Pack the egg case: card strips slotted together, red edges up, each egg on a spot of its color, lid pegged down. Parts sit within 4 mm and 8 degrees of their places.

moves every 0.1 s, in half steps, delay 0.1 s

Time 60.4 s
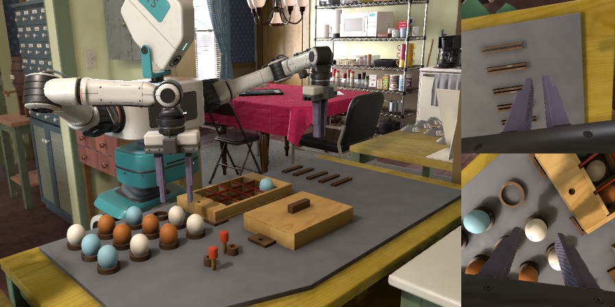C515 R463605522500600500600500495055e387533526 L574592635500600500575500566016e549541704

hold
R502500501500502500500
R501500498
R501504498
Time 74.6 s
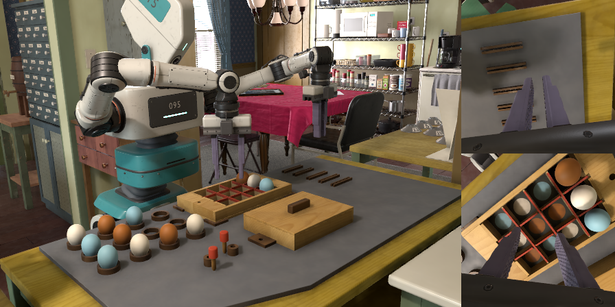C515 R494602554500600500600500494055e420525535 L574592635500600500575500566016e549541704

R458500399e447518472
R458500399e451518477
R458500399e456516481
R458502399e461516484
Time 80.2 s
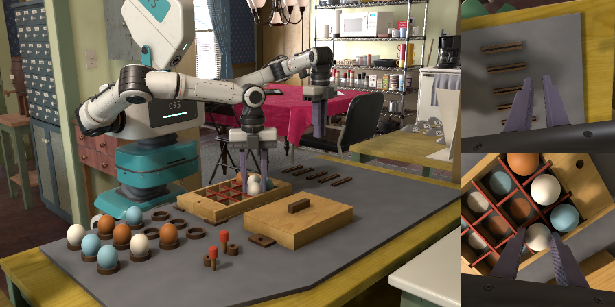C515 R514611558501600500600499494039e440532544 L574592635500600500575500566016e549541704

hold
R500500500
hold
hold
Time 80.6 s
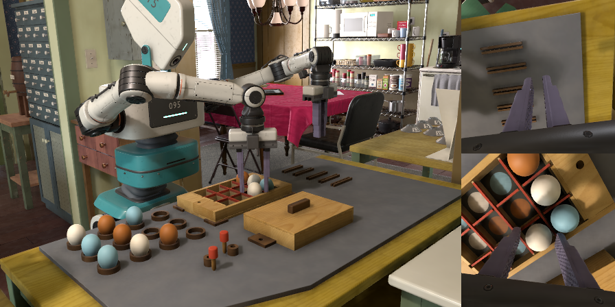C515 R514611558501600500600499494055e440532544 L574592635500600500575500566016e549541704

hold
R500484500
R497466496
R483456477
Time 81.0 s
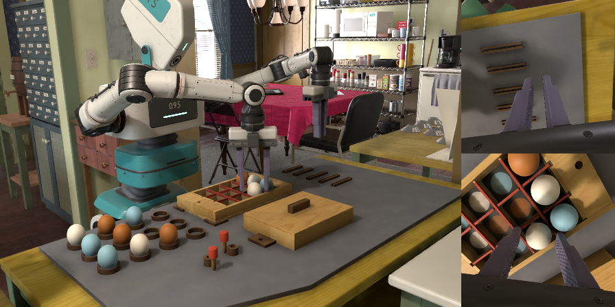C515 R514609558500600500600500494055e440532544 L574592635500600500575500566016e549541704

R463456455
R443472436
R432490423e432492462
R430498418499500502500e430496465
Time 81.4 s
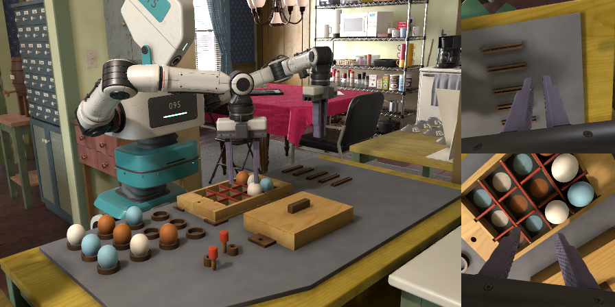C515 R504602547501600500600499494055e431528539 L574592635500600500575500566016e549541704

R431500416e432504466
R429500415e432508471
R428502417e433510473
R430500418e435514477
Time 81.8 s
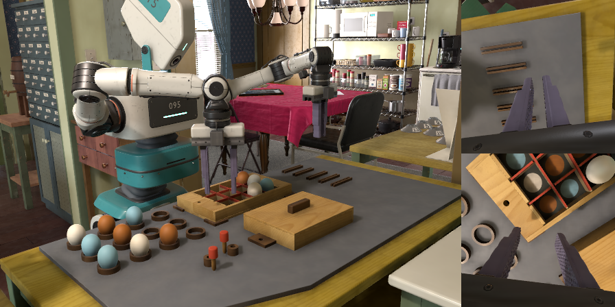C515 R489602528501600500600499494055e416529532 L574592635500600500575500566016e549541704

R430500418e441512483
R428500417e444514486
R430500418e447514488
R432502419e453516491
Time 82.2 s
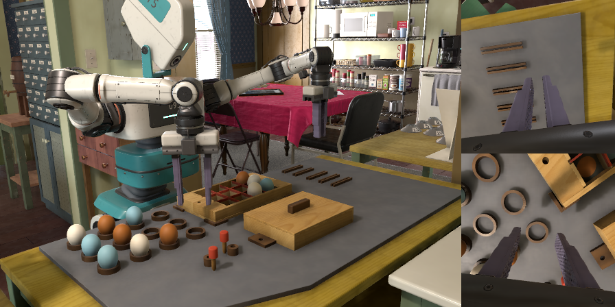C515 R473602510500600500600500494055e401532527 L574592635500600500575500566016e549541704

R436506423e461516493
R454512446
R475518471
R490512488
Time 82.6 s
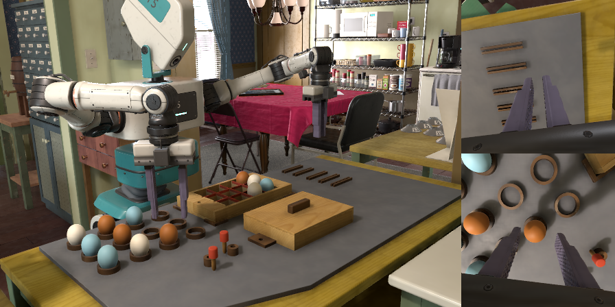C515 R462604496501600500600499494055e393535525 L574592635500600500575500566016e549541704

R497504496
hold
hold
R501520503
R501540503
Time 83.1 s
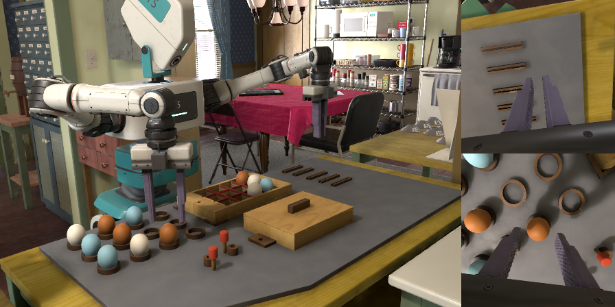C515 R461605495500600500600500494055e392536525 L574592635500600500575500566016e549541704

R502542501
R500530500500500500482
R500516500
R500508500
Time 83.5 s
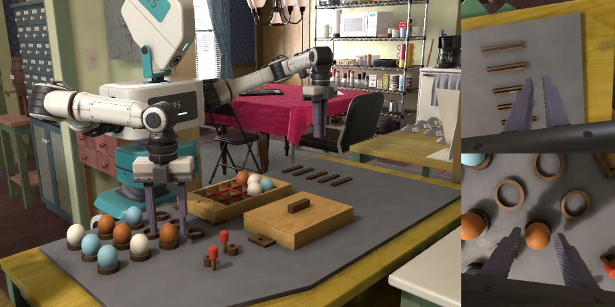C515 R461613495500600500600500494055e392539524 L574592635500600500575500566016e549541704

hold
R500502500500500500497
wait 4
R500484500
R501464503
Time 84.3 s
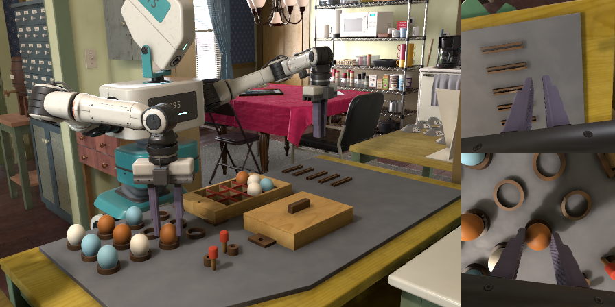C515 R461613495500600500600500494039e392540524 L574592635500600500575500566016e549541704

R503432506
R509416514e509462514
R528432542
R546462572
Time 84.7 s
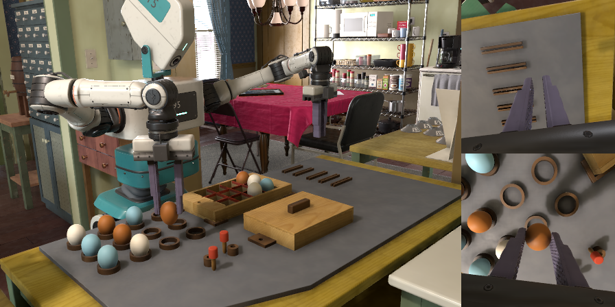C515 R463598498500600500600499494039e392535526 L574592635500600500575500566016e549541704

R555486588
R558496592
R557500593e543478513
R557500593e548476516
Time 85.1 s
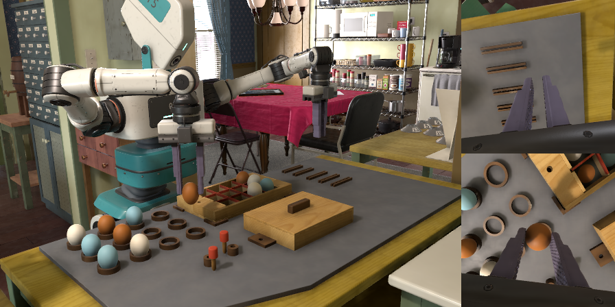C515 R475595517500600499600500494039e399530528 L574592635500600500575500566016e549541704

R558500592e551480518
R558500592e557484521
R558500592e559486525
R556500591e562486528
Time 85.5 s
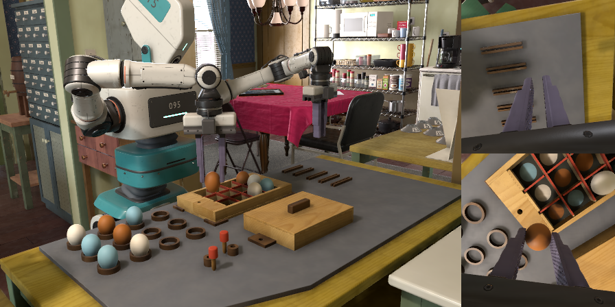C515 R487595538500600499600500494039e411525532 L574592635500600500575500566016e549541704

R556500591e563488531
R558500592e565490535
R555510588e566496537
R550518581e560502536
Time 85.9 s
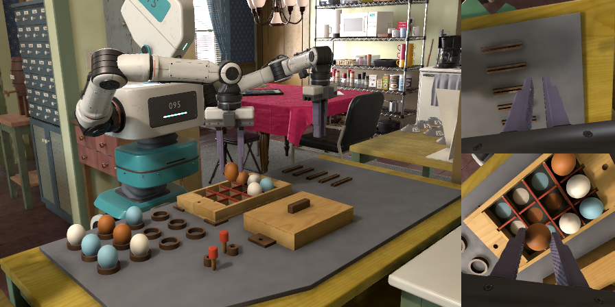C515 R500596558500600499600500494039e425522540 L574592635500600500575500566016e549540704

R532528551e541508521
R514530521
R503520504
hold
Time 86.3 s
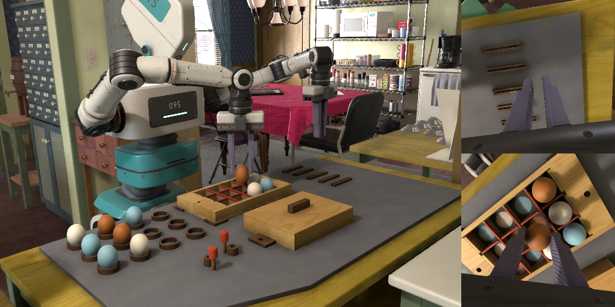C515 R505602568500600500600500494039e435524545 L574592635500600500575500566016e549541704

R500500500
hold
R500502500
R501514498
R502528496
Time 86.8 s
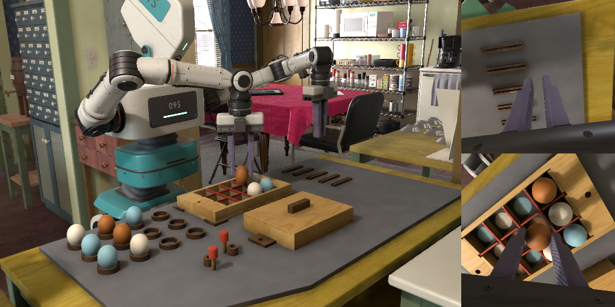C515 R505602568500600500600500494039e435524545 L574592635500600500575500566016e549541704

R501534498
R500532500
R500526500
R498518499
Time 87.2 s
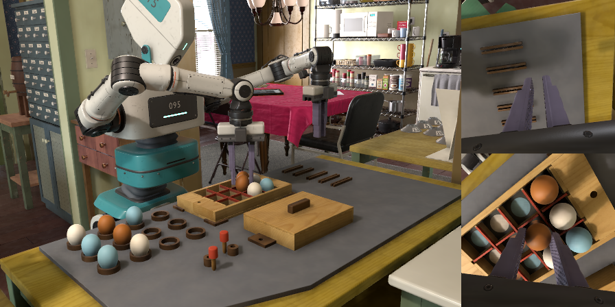C515 R506610567500600500600500494039e436527543 L574592635500600500575500566016e549541704

R500510500
R500506500500500500516
hold
hold
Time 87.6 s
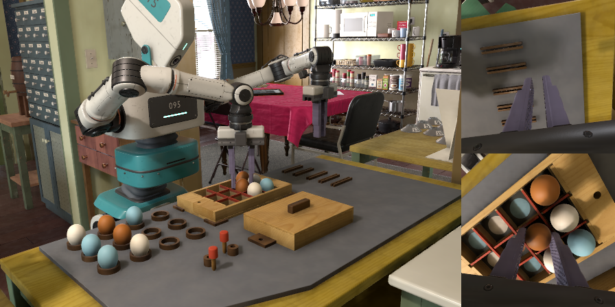C515 R505611567500600500600500494039e436528543 L574592635500600500575500566016e549541704

hold
hold
hold
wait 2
R500482500
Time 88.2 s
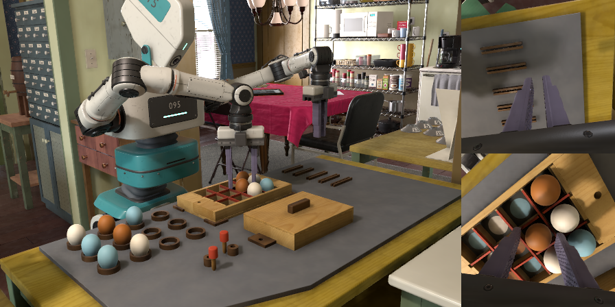C515 R505612567500600500600500494055e436528543 L574592635500600500575500566016e549541704

R496464498
R476454485
R451456469e442474481
R426472456e421478470
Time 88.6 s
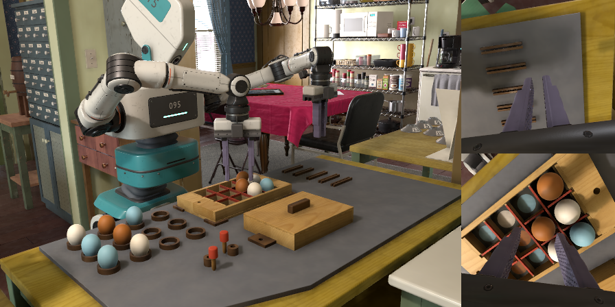C515 R500603564500600500600500494055e429524541 L574592635500600500575500566016e549541704

R413490447e410492461
R407500444e403502460
R406502443e402508467
R406500443e401514473
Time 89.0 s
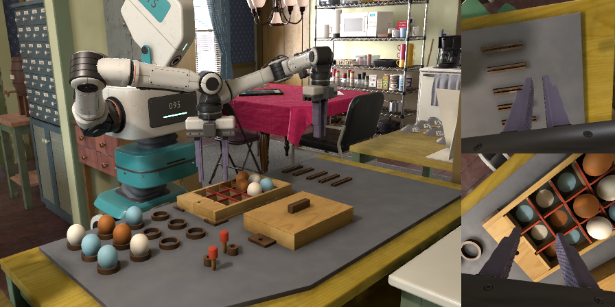C515 R483602553501600500600499494055e414523534 L574592635500600500575500566016e549541704

R406500442e400518479
R406500442e400524483
R406500443e401530491
R407500444e403536496
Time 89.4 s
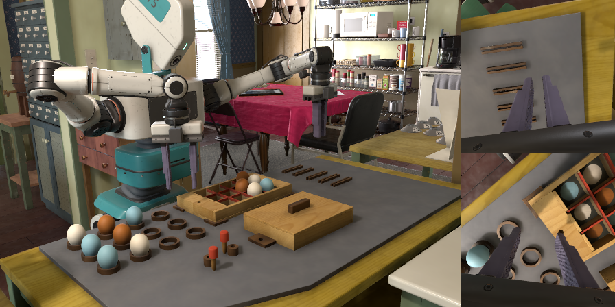C515 R462602541501600500600499494055e391527529 L574592635500600500575500566016e549541704

R408500442e406542502
R408502442e412546508
R414506448e422548511
R438512463
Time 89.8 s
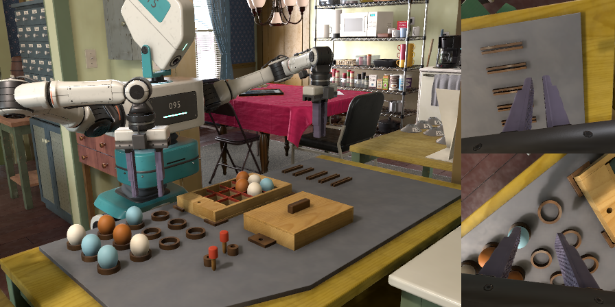C515 R442602528501600500600499494055e369537529 L574592635500600500575500566016e549541704

R466516478
R488512489
hold
hold
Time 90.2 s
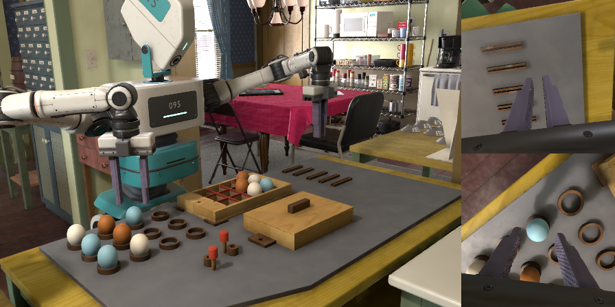C515 R436605524500600500600500494055e361543530 L574592635500600500575500566016e549540704

R500500500
R500504500
R500520500
R500538500
R500540500e498524495
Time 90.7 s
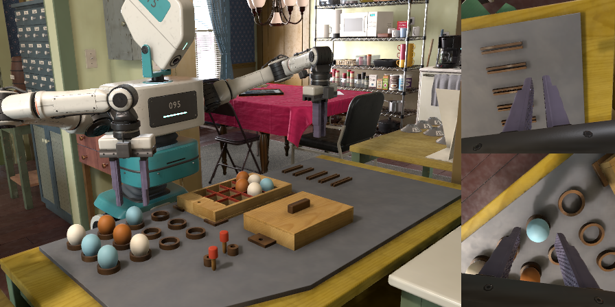C515 R435606524500600500600500494055e361544530 L574592635500600500575500566016e549540704

R500530500500500500482
R500518500
hold
hold
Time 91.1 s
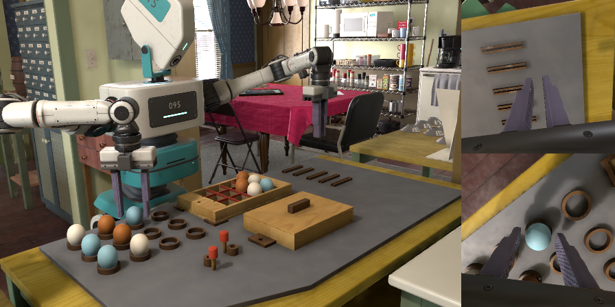C515 R435613524500600500600500494055e361547529 L574592635500600500575500566016e549541704

R500500500
hold
hold
R500500500500500500496
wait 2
R500484500
R500464500
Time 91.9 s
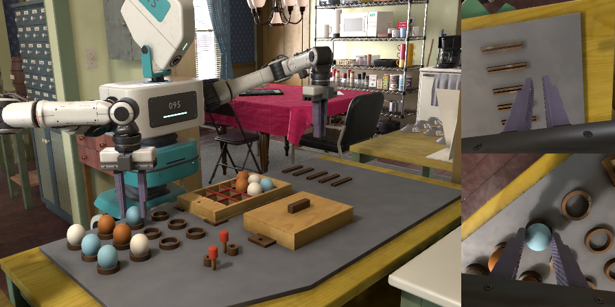C515 R435613524500600500600500494039e361547529 L574592635500600500575500566016e549541704

R504436502
R511418508
R536432530e535452498
R561460552e557444494
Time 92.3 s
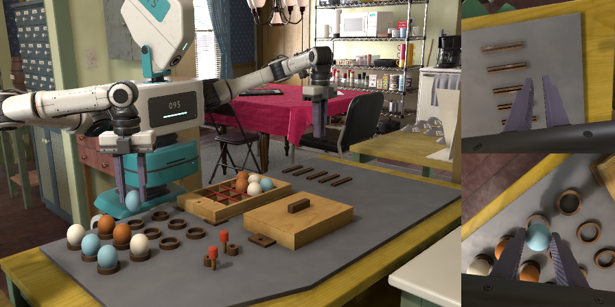C515 R436601525500600500600500494039e362543530 L574592635500600500575500566016e549541704

R575484564e574446494
R580496567e579452496
R581500570e583458501
R581500570e586462505
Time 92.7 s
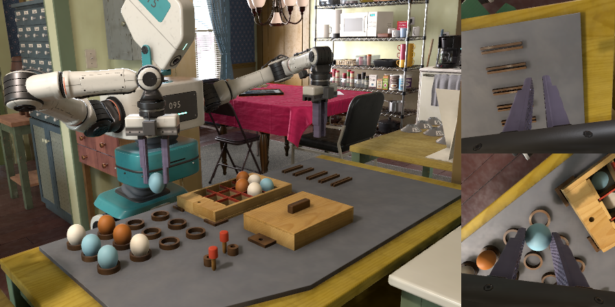C515 R451595538499600499600501494039e378531529 L574592635500600500575500566016e549541704

R582502568e590466509
R582502568e592470515
R582500568e591474521
R582500568e592480526
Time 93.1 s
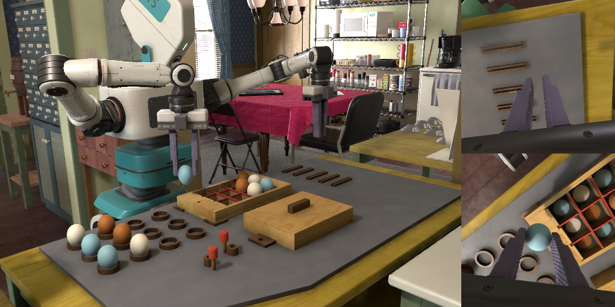C515 R469595553499600499600501494039e398523531 L574592635501600500575500566016e549541704

R582500568e591484532
R582502568e590490536
R576510565e584496538
R568520559e573502537
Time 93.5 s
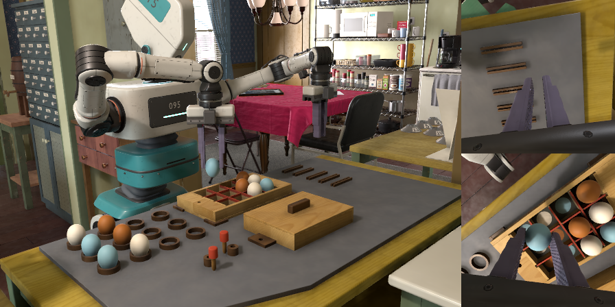C515 R487595568499600499600501494039e419519539 L574592635501600500575500566016e549541704

R544526537
R519528515
R505520503
hold
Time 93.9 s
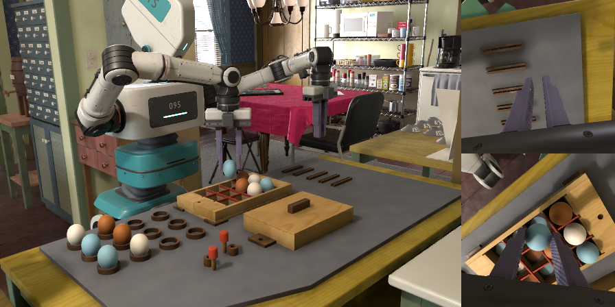C515 R497601577499600500600501494039e431521544 L574592635500600500575500566016e549541704

hold
hold
R499514497
R500528496
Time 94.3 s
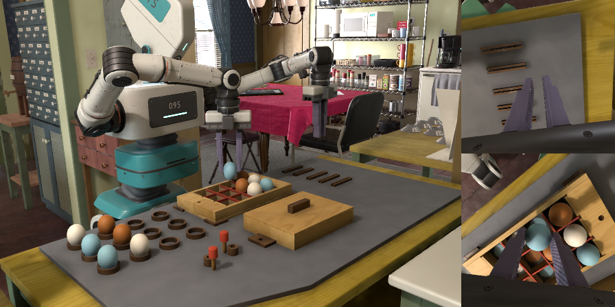C515 R497602577500600500600500494039e431521544 L574592635500600500575500566016e549541704

R499536497
R498534499
R500526500
R500518500
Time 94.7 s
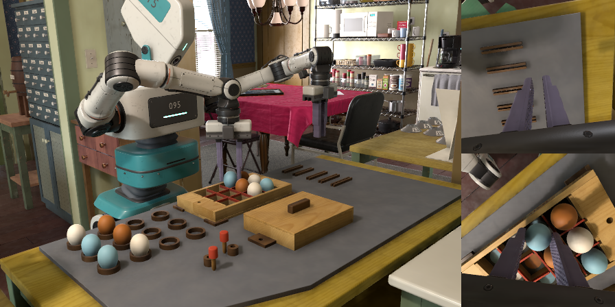C515 R497609577500600500600500494039e432524543 L574592635500600500575500566016e549541704

R500510500
R500504500501500498516
R500502500
hold
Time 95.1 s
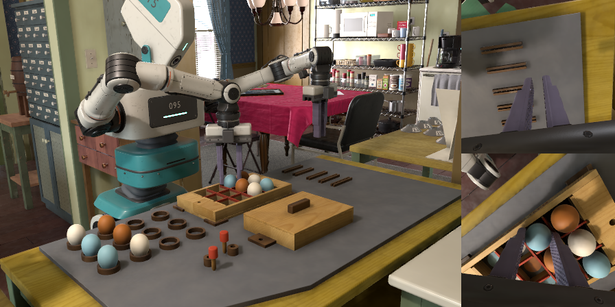C515 R497611577500600500600500494043e433525542 L574592635500600500575500566016e549541704

hold
hold
hold
hold
R500482500
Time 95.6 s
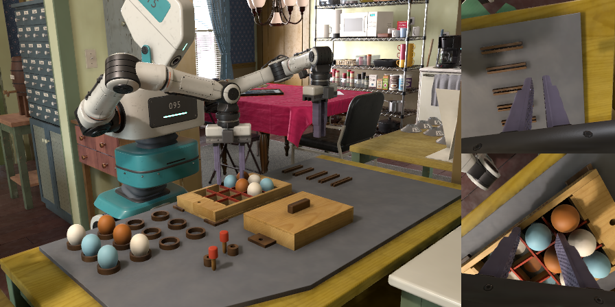C515 R497611577500600500600500494055e433525542 L574592635500600500575500566016e549541704

R497464496
R481454476
R461456454e445482480
R442474433e427490471
